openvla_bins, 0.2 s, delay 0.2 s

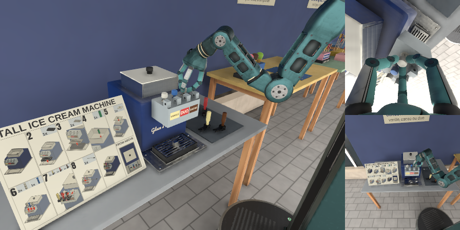R 49 -110 864, -35 84 41, 61 54 -58, 19, tips 0 -18 151, 15 9 151, -16 9 152. Base. Camera 1312, 5 -88 -47

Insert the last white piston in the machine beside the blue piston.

129 118 124 127 132 132 52 128 123 129 132 131 129 123 130 129 128 128 128
